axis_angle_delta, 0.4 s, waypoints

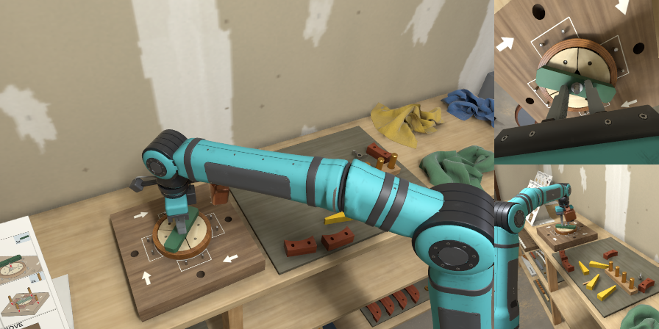R 434 633 954, 0 0 -100, 100 8 0, 28. Camera -212 538 1710, 74 -8 -67, -11 -99 -1

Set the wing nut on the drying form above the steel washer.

position: 0.9 -2.0 3.2; rotation: 0.07 -0.04 1.00 4.9
